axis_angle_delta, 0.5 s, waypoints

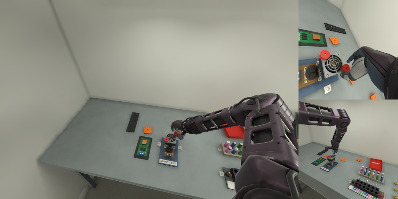R 463 -354 112, 1 0 -100, 99 10 1, 20, tips 13 17 104, 12 62 105, 5 37 62, -9 33 54, -19 34 47. Base. Camera 128 -37 757, 69 -30 -66, -41 -91 0

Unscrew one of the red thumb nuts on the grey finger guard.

position: -0.4 -0.2 -0.2; rotation: 0.00 0.01 -1.00 64.5; gripper: 1.9; thumb: 0.0 0.0 0.0; index: 0.0 -0.1 0.0; middle: 0.0 0.0 0.1; ring: 0.0 0.1 0.1; little: 0.0 0.0 0.1
base: 0.0 0.0 0.0
